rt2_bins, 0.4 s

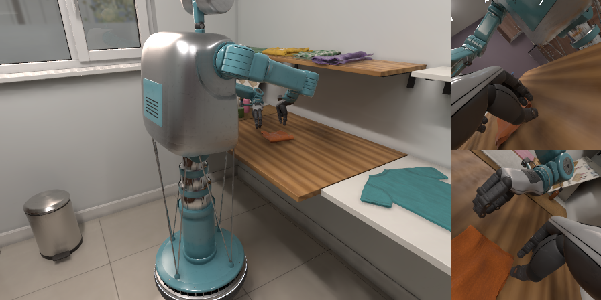R 545 21 845, -4 -7 -100, 31 95 -7, 15, tips 14 16 125, 17 48 125, 6 44 74. L 447 100 819, -27 -41 -87, 48 73 -49, 16, tips 15 -31 125, 21 -62 126, 4 -62 125. Base. Camera -500 -982 1328, 51 75 -41, 82 -57 -2

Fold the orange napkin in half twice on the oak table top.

0 130 112 126 121 133 80 215 128 128 128 128 128 128 128 128 128 128 128 128 128 128 128 212 128 128 128 128 128 128 128 128 128 128 128 128
